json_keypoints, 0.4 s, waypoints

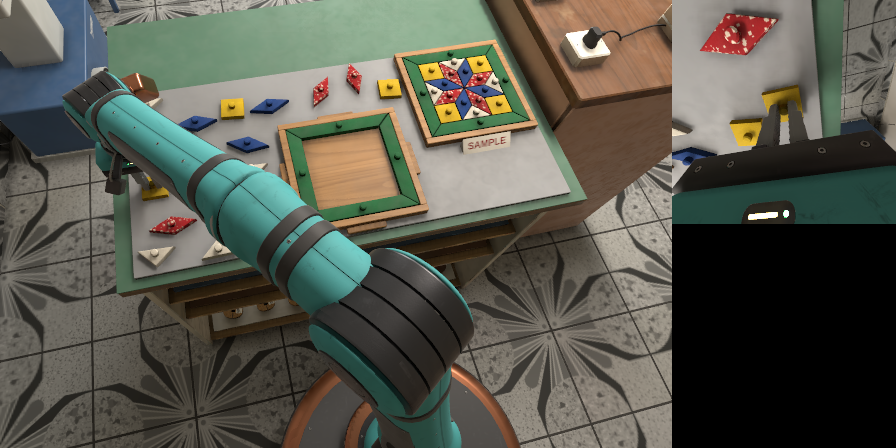R 646 408 35, 0 0 -100, 0 100 0, 12. Base. Camera 147 191 815, 39 -14 -91, -22 -97 5
{"arm": {"points": [646.0, 408.2, 154.8, 645.6, 391.8, 34.8, 645.6, 424.2, 34.7]}, "base": [0.0, 0.0, 0.000]}

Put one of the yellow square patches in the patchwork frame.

{"arm": {"points": [642.9, 399.0, 193.8, 642.5, 388.6, 73.9, 642.5, 409.1, 73.8]}, "base": [0.1, 0.2, 0.000]}
